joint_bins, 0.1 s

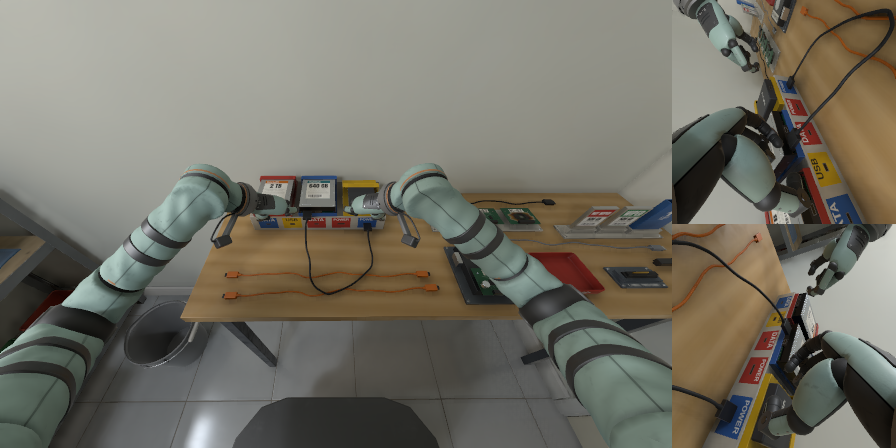R joints 52 35 -31 111 73 -90 2, 538 -71 951, 47 -12 -88, 27 96 1, 20, tips 14 17 91, 14 62 92, 5 36 62. L joints 45 43 -23 114 80 -88 -6, 537 143 951, 47 13 -87, -27 96 0, 21, tips 13 -16 91, 14 -62 92, 5 -36 62. Torso joints 227. Base. Head 0 40. Camera 153 1 1350, 67 0 -74, 0 -100 0

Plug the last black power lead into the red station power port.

125 133 135 126 128 125 134 65 128 128 128 128 128 128 128 128 128 133 125 126 124 121 123 143 67 128 128 128 128 128 128 128 128 128 127 128 128 128 128 128
